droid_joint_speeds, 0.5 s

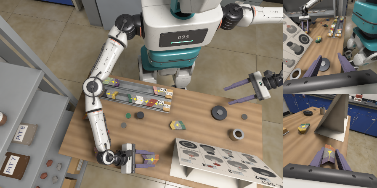R joints 74 36 -96 44 -33 67 -97, 605 -189 32, 8 77 -63, 99 -10 0, 47. L joints 81 89 -94 114 -45 63 -83, 349 245 131, 0 -77 -64, -100 -1 0, 68. Torso joints 394. Base. Camera 670 -229 1032, -39 3 -92, 11 99 -2

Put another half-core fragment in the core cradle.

[0.20, 0.29, -0.04, 0.63, 0.04, -0.03, 0.16, 0.73, 0.00, 0.00, 0.00, 0.00, 0.00, 0.00, 0.00, 0.47, 0.000, 0.000, 0.000, 0.000]
